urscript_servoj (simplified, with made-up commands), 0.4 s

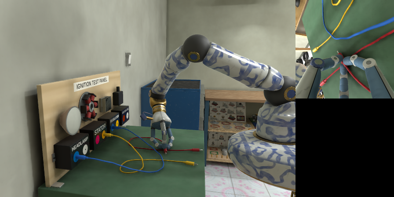R joints -16 59 -45 96 -115 -90 -168, 475 23 16, -23 63 -74, 25 -70 -67, 6, tips 0 -13 146, 5 2 140, -13 5 145. Torso joints 532. Base. Camera 339 888 378, 22 -96 -18, -97 -23 0
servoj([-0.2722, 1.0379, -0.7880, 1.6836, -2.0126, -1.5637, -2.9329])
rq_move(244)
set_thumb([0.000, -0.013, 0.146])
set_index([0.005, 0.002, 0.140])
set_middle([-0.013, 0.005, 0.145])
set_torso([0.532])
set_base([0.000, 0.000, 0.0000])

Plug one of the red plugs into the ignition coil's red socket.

servoj([-0.2666, 1.0381, -0.7900, 1.6741, -2.0168, -1.5689, -2.9295])
rq_move(255)
set_thumb([0.000, -0.004, 0.140])
set_index([-0.009, -0.003, 0.131])
set_middle([-0.001, 0.000, 0.138])
set_base([0.000, 0.000, -0.0001])
